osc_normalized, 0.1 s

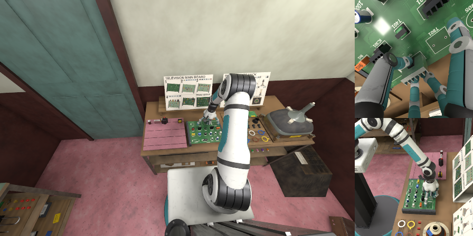R 606 -130 64, 0 0 -100, 100 -5 0, 14, tips 0 -18 146, 89 -29 145, 6 11 145, -6 13 145, -89 -29 145. Base. Camera 18 180 909, 61 -5 -79, -8 -100 0

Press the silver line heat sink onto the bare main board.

[0.000, 0.000, 0.000, 0.000, 0.000, 0.000, 1.00, 0.000, -0.087, 0.044, 0.000, 0.000, 0.000, 0.038, 0.056, 0.038, -0.031, 0.050, 0.038, 0.000, 0.000, 0.000, 0.000, 0.000, 0.000]
